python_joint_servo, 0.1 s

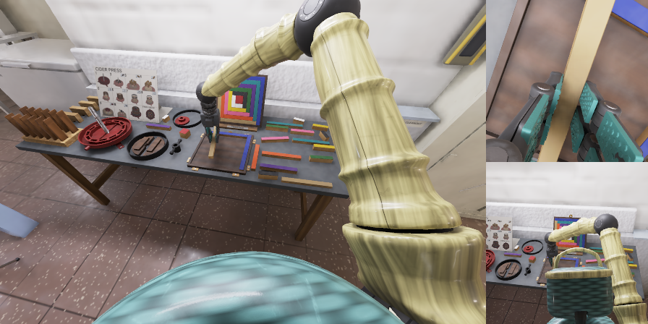R joints 120 3 37 81 -42 -54 54, 832 45 792, 0 -1 -100, -14 -99 1, 21. Torso joints 499. Base. Camera 129 -10 1347, 68 -9 -73, -13 -99 0
arm.servo_j([2.101, 0.053, 0.639, 1.414, -0.727, -0.947, 0.939])
arm.gripper.move(0.021)
torso.move(0.499)
base.move(0.000, 0.000, 0.000)

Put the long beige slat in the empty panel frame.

arm.servo_j([2.072, -0.025, 0.633, 1.337, -0.677, -0.945, 1.066])
arm.gripper.move(0.013)
